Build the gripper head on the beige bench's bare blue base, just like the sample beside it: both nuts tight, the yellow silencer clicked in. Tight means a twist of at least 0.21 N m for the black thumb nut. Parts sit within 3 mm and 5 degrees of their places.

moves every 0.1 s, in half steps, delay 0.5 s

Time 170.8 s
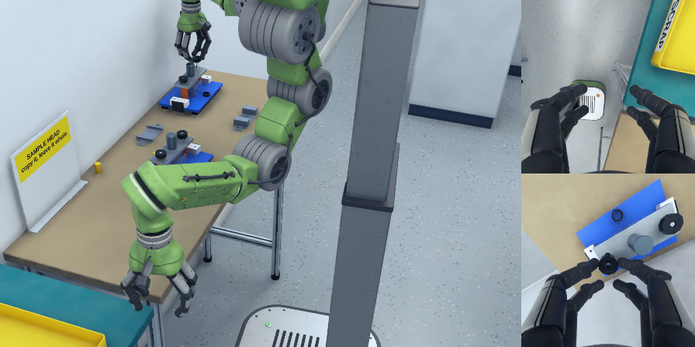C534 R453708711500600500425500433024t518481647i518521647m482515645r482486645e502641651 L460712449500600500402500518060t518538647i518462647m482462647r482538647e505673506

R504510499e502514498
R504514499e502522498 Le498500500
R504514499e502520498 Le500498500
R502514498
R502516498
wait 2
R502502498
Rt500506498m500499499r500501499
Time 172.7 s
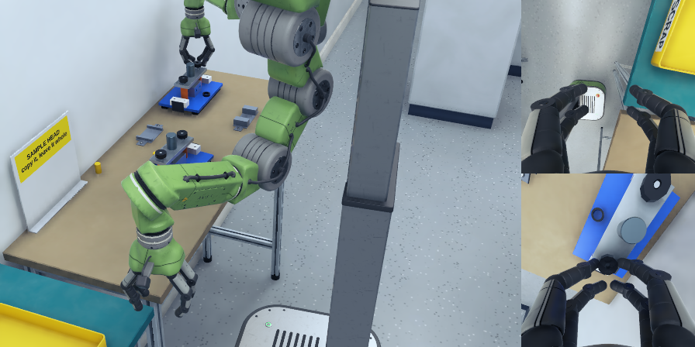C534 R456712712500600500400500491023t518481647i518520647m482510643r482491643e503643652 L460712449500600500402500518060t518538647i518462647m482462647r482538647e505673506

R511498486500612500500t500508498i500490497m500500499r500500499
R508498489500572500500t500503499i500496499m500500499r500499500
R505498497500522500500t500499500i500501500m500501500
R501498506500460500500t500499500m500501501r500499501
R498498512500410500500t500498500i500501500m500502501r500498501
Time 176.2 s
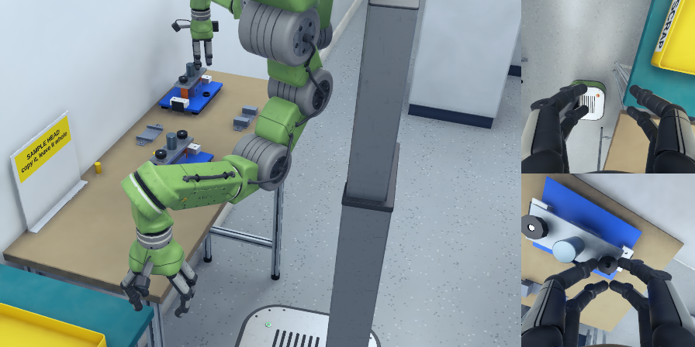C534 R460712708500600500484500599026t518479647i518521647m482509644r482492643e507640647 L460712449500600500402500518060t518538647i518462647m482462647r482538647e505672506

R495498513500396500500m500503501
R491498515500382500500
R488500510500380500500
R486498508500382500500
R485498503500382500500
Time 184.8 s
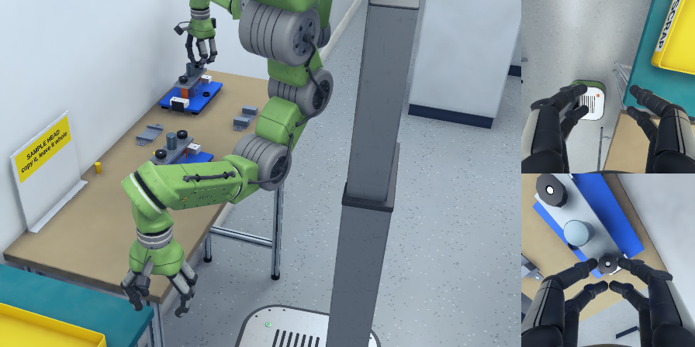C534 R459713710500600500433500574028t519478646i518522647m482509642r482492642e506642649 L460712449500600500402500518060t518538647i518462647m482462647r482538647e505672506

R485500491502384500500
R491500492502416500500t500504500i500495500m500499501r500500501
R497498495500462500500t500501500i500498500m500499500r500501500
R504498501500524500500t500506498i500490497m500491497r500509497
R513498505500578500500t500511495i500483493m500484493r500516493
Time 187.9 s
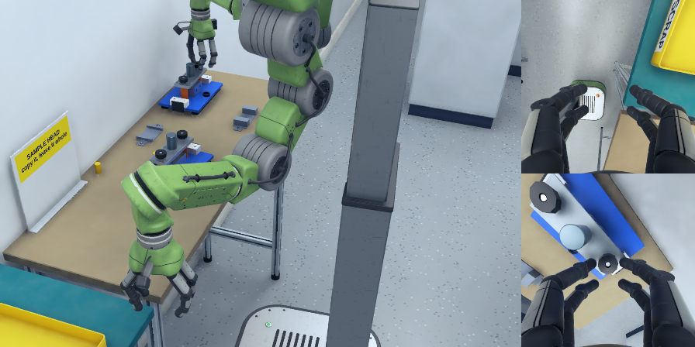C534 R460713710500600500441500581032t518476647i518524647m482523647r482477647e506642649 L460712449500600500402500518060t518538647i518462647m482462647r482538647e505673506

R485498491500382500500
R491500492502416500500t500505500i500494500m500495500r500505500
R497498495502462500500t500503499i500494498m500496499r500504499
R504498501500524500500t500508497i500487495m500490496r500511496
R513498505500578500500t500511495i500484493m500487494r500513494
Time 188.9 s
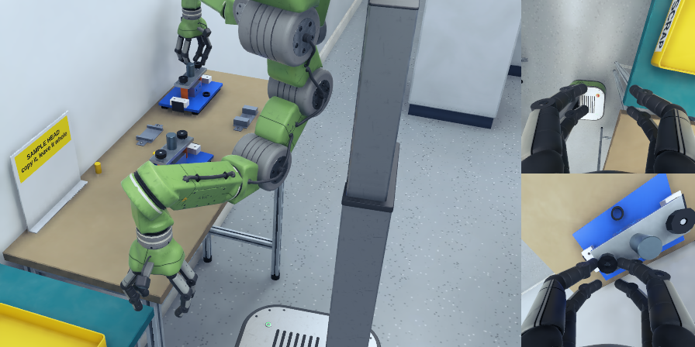C534 R453713711500600500420500440024t518479647i518519647m482516646r482484646e503647651 L460712449500600500402500518060t518538647i518462647m482462647r482538647e505673506

R516498489500618500500t500512495i500482493m500493497r500507497
R513498484500618502500
R511496484500618502500t500511496i500484494m500496498r500504498
R508496487500586500500t500505499i500493498m500499500r500501500
Rt500499500i500501500m500501500r500499500
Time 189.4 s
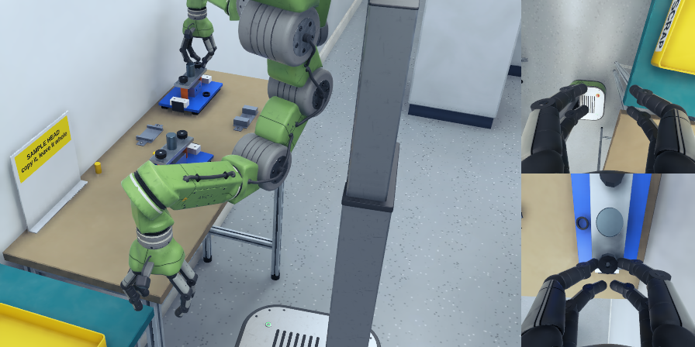C534 R458713712500600500407500537023t518481646i518519646m482509643r482491643e505643651 L460712449500600500402500518060t518538647i518462647m482462647r482538647e505672506

R500498502500476500500t500499500m500502500r500498500
R498498510500422500500t500498500i500502500m500502500r500498500
R495498513500392500500t500498500i500502500m500503500r500497500
R491498515500382500500t500497500i500503500m500504501r500496501
R486500510500380500500t500499500
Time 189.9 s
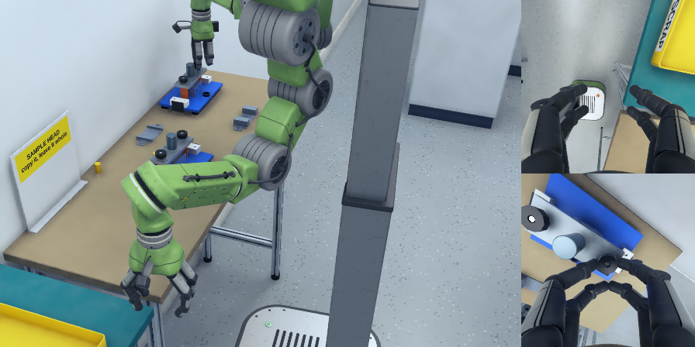C534 R460713708500600500479500598023t518480646i518519646m482506642r482493642e508640648 L460712449500600500402500518060t518538647i518462647m482462647r482538647e505673506

R484498507500380500500m500503501r500497501
R484498501500382500500m500508502r500492502
R484498499500382500500i500499500m500507504r500494504
R485498495500382500500t501505500i500495500m500504503r500496503
R485498491500382500500
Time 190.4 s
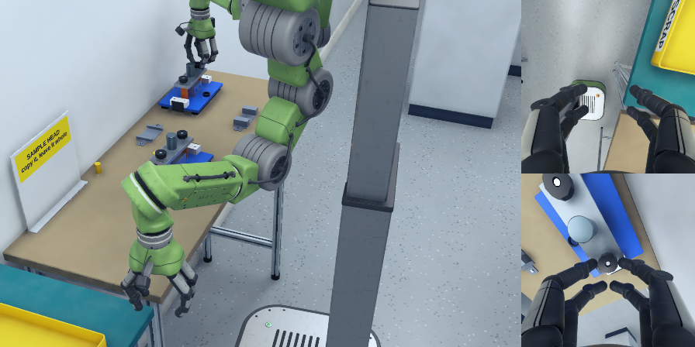C534 R459713711500600500425500567029t518477646i518523647m482510642r482490642e506642650 L460712449500600500402500518060t518538647i518462647m482462647r482538647e505672506

R491500492500414502500t500505500i500495500
R497500495500460502500t500502499i500497499m500498499r500503499
R504498501502524500500t500507497i500490496m500490496r500510496
R511500506500580500500t500511496i500482493m500484494r500517494
R517498507500610500500t500514494i500481492m500484493r500516493
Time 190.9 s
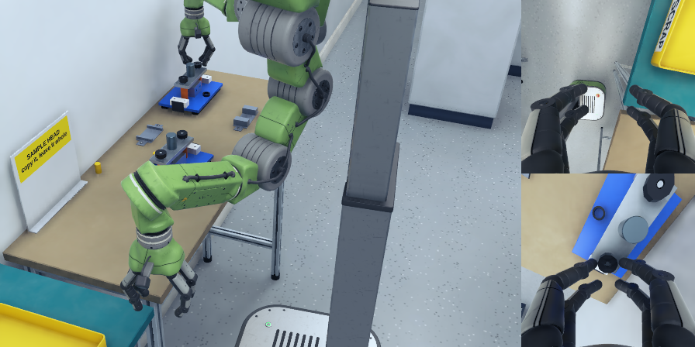C534 R455713712500600500406500467029t518478646i518523647m482518646r482482646e503646652 L460712449500600500402500518060t518538647i518462647m482462647r482538647e505672506

R520498504500618500500t500514495i500481493m500488496r500512496
R520498500500618500500i500482494m500493498r500507498
R519498495500620500500t500512496i500483494m500494498r500506498
R518498491500620500500t500511496i500485495m500496498r500504498
R516498489500618500500t500509497i500487496m500498499r500502499
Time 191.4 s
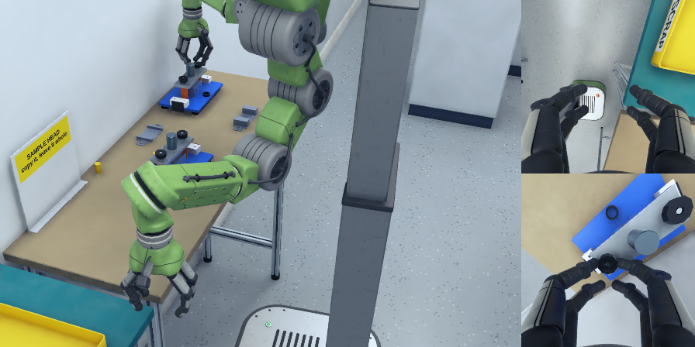C534 R454713711500600500411500455022t519481646i518519646m482510643r482491643e503646652 L460712449500600500402500518060t518538647i518462647m482462647r482538647e505673506

R515498486500618500500t500508498i500489497m500499500r500501500
R511498484500618500500t500507498i500490497m500499500r500501500
R507498487500586500500t500503499i500496499m500499500r500501500
R505498493500540500500t500500499i500500499m500500499r500500499
R502498498500510500500t500499500i500501500m500501500
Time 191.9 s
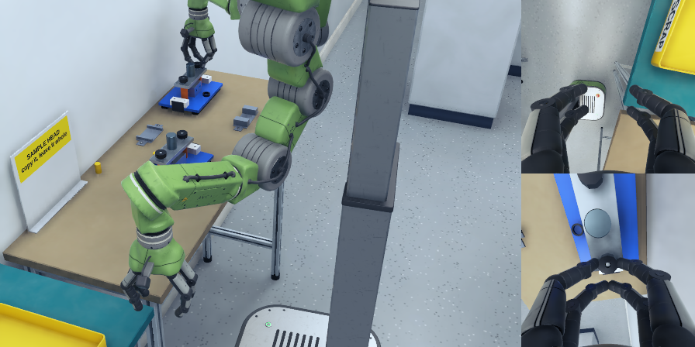C534 R459713711500600500417500556022t519481646i518519646m482506643r482494643e506642650 L460712449500600500402500518060t518538647i518462647m482462647r482538647e505672506

Rt500498500i500501500m500502500r500498500
R502498498t500498500i500502500m500502500r500498500
Rt500497500i500504500m500504500r500496501
Rt500496500i500504500m500511502r500488502e500548500
Rt500498500i500502500m500512503r500487503
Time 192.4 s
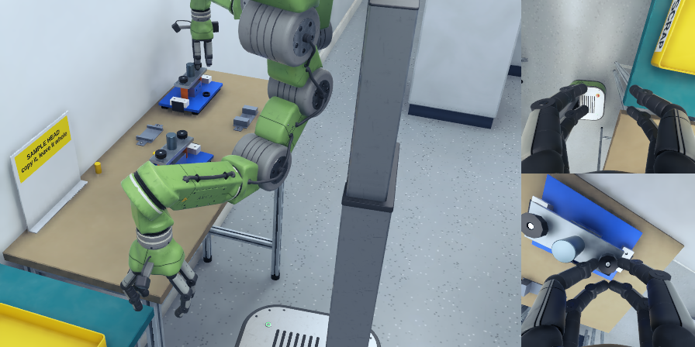C534 R460713708500600500483500598024t518480647i518520647m482507643r482493644e508640647 L460712449500600500402500518060t518538647i518462647m482462647r482538647e505673506

R502500500500498500500m500511503r500489502
R499500506500462500500t500501500r500493502
R498500512500418500500r500496501
R493500513500390500500m500502500
R492498513500382500500
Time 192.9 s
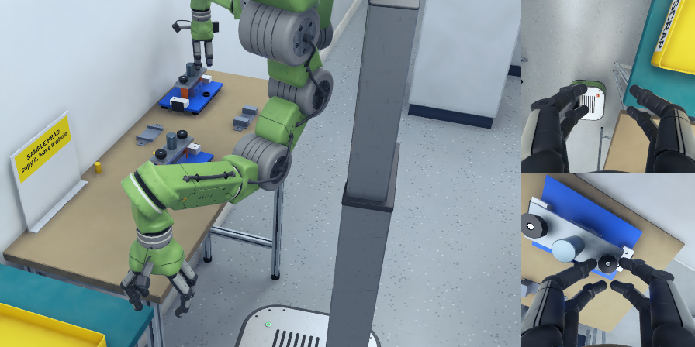C534 R461713708500600500483500599031t518476647i518524647m482512644r482489644e508640647 L460712449500600500402500518060t518538647i518462647m482462647r482538647e505672506

R488498510500380500500m500501500
R485498505500380500500
R484498501500382502500
R484498499500382500500t500502500i500498500m500499500r500502500
R485498495500382500500t500505500i500495500m500496500r500505500
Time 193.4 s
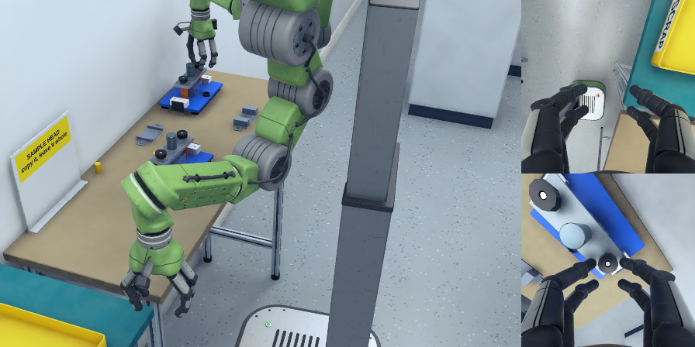C534 R460713710500600500440500580032t518476647i518524647m482523646r482477647e506642649 L460712449500600500402500518060t518538647i518462647m482462647r482538647e505672506

R485498491500384500500t500505500
R491498492500418502500t500505500i500495500m500496500r500505500
Rt500502499i500498499m500499499r500502499
R506498501502530500500t500507497i500491497m500492497r500509497
R513500507500584500500t500510496i500486495m500487496r500513495
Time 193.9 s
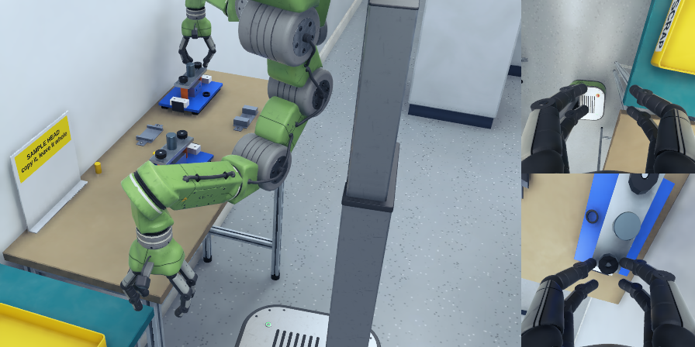C534 R456713712500600500401500486032t518477647i518524647m482524646r482477647e504645652 L460712449500600500402500518060t518538647i518462647m482462647r482538647e505672506

R517498505500612500500t500507498i500492497m500494498r500506498
R520498504500618500500t500507498i500490497m500496499r500503499
R519498497500618500500t500509497i500488496m500498499r500502499
R519498495500620500500t500510496i500485495m500496498r500504498
R518498491500620500500t500512496i500484494m500494498r500506498
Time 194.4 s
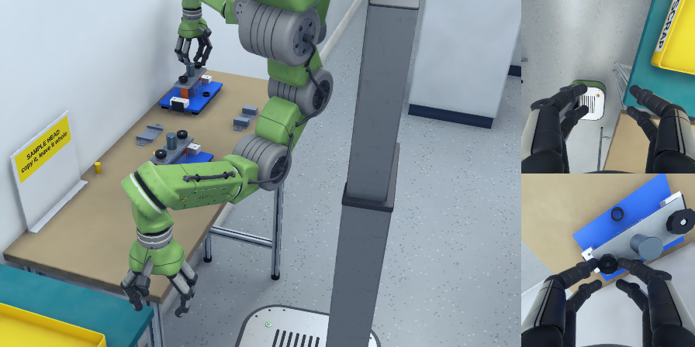C534 R454713711500600500419500441025t519480647i518520646m482518645r482483646e503647651 L460712449500600500402500518060t518538647i518462647m482462647r482538647e505673506

R516498489500620500500t500513495i500482493m500494498r500506498
R515498486500618500500i500481493m500495498r500505498
R511496484500616500500t500511496i500484494m500496498r500504498
R508498487500582500500t500504498i500493498m500499499r500501499
R505498495t500499500i500501500m500501500r500499500
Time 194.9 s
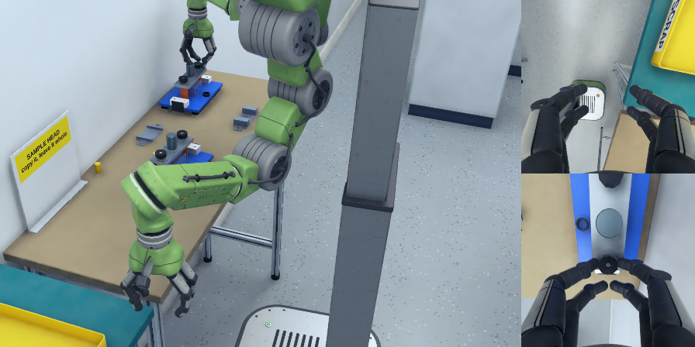C534 R458713711500600500408500539023t518481646i518520646m482509642r482492642e505643651 L460712449500600500402500518060t518538647i518462647m482462647r482538647e505673506

R501498504498470500500t500499500m500502500r500498500
R498498510498416500500t500499500i500502500m500502500r500498500
R493498513500388500500t500498500i500502500m500503500r500497500
R490500512500382502500t500496500i500503500m500504501r500496501
R486500510500380500500t500498500i500503500
